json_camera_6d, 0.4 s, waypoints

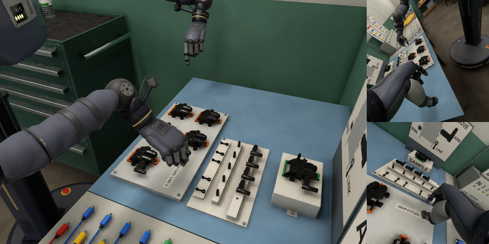R -18 99 706, 14 77 63, 88 20 -44, 11, tips 15 28 124, 15 66 125, 6 44 74, -10 41 66, -22 39 60. L 32 -258 1093, 2 81 58, 34 -55 76, 45, tips 15 -6 124, 15 -88 126, 6 -44 74, -10 -40 66, -22 -39 60. Base. Camera 552, -2 -81 -59
{"right": {"position": [-0.018, 0.099, 0.706], "rotation": [0.463, -0.610, 0.643, 0.875, 0.200, -0.440], "gripper": 0.011, "thumb": [0.015, 0.028, 0.124], "index": [0.015, 0.066, 0.125], "middle": [0.006, 0.044, 0.074], "ring": [-0.010, 0.041, 0.066], "little": [-0.022, 0.039, 0.060]}, "left": {"position": [0.032, -0.258, 1.093], "rotation": [-0.940, -0.182, 0.290, 0.341, -0.555, 0.759], "gripper": 0.045, "thumb": [0.015, -0.006, 0.124], "index": [0.015, -0.088, 0.126], "middle": [0.006, -0.044, 0.074], "ring": [-0.010, -0.040, 0.066], "little": [-0.022, -0.039, 0.060]}, "base": [0.000, 0.000, 0.000]}

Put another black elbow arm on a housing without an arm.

{"right": {"position": [0.140, 0.132, 0.666], "rotation": [0.484, -0.586, 0.650, 0.864, 0.203, -0.461], "gripper": 0.012, "thumb": [0.015, 0.029, 0.124], "index": [0.015, 0.066, 0.126], "middle": [0.006, 0.044, 0.074], "ring": [-0.010, 0.041, 0.065], "little": [-0.021, 0.039, 0.060]}, "left": {"position": [0.032, -0.258, 1.093], "rotation": [-0.940, -0.182, 0.289, 0.341, -0.554, 0.759], "gripper": 0.045, "thumb": [0.015, -0.005, 0.124], "index": [0.015, -0.088, 0.126], "middle": [0.006, -0.043, 0.073], "ring": [-0.010, -0.040, 0.066], "little": [-0.022, -0.039, 0.060]}, "base": [0.000, 0.000, 0.000]}
